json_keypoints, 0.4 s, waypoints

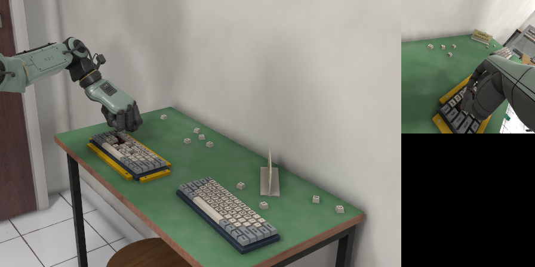R 386 342 46, 10 14 -98, 82 -57 0, 2, tips 22 41 129, 25 70 131, 8 53 79, -14 51 71. Base. Camera 506 -1042 650, 6 91 -41, 100 -7 1
{"arm": {"points": [373.7, 324.8, 164.6, 376.6, 347.9, 46.4, 394.7, 335.5, 46.4], "thumb": [22.0, 40.6, 128.7], "index": [24.5, 69.9, 130.9], "middle": [8.0, 53.5, 79.0], "ring": [-13.8, 50.6, 70.6]}, "base": [0.0, 0.0, 0.000]}

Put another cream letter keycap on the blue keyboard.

{"arm": {"points": [357.6, 316.3, 163.7, 367.5, 336.1, 45.4, 379.8, 320.3, 45.4], "thumb": [23.1, 43.2, 127.3], "index": [25.0, 66.6, 129.4], "middle": [8.0, 53.6, 79.0], "ring": [-13.7, 49.8, 71.2]}, "base": [-0.1, 0.0, 0.000]}
